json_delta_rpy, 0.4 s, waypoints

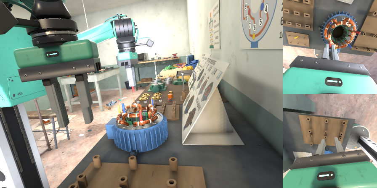R 569 -343 1033, 1 0 -100, -96 -26 -1, 32. L 557 48 1016, 2 -4 -100, -1 -100 4, 7. Base. Camera 749 -571 1122, -25 94 -23, 97 22 -13

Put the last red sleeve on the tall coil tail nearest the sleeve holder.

{"right": {"rotation": {"roll": -0.1, "pitch": 0.0, "yaw": 0.0}}, "left": {"position": {"x": -2.2, "y": -0.7, "z": -3.0}, "rotation": {"roll": 0.1, "pitch": -0.2, "yaw": 0.0}, "grip": 0.00}}
